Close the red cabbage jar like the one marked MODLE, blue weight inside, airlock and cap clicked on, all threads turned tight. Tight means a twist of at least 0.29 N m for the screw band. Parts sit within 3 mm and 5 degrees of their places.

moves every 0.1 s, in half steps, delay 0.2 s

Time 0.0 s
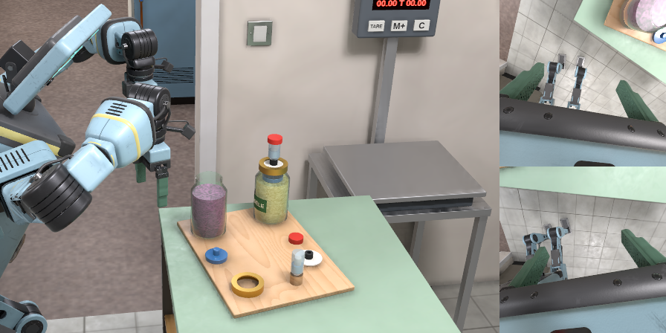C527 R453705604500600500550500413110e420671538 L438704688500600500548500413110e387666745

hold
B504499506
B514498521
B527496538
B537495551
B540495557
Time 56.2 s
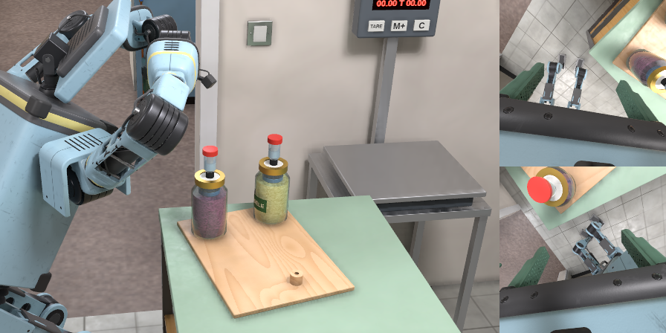C527 R462693659500600501499501400110e461654583 L447704720500600500567500426110e385666763

hold
hold
hold
hold
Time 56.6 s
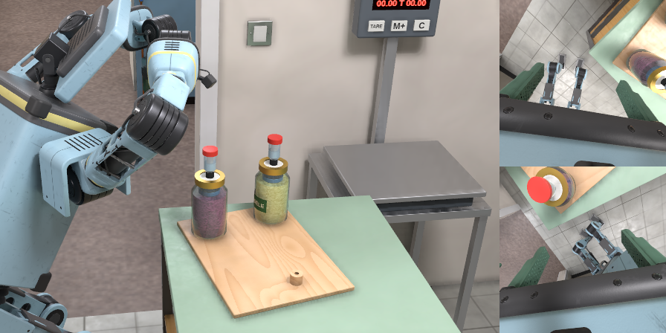C527 R462693659500600501499501400110e461654583 L447704720500600500567500426110e385666763

hold
hold
hold
hold
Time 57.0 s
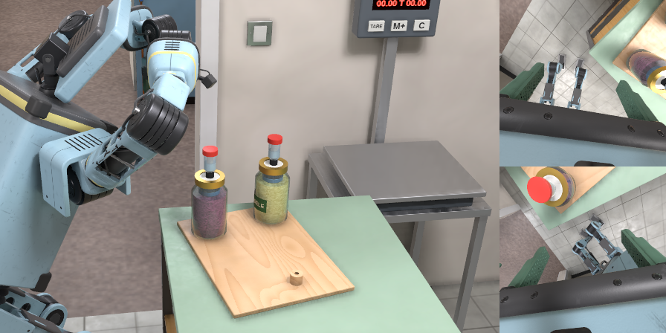C527 R462693659500600501499501400110e461654583 L447704720500600500567500426110e385666763

done
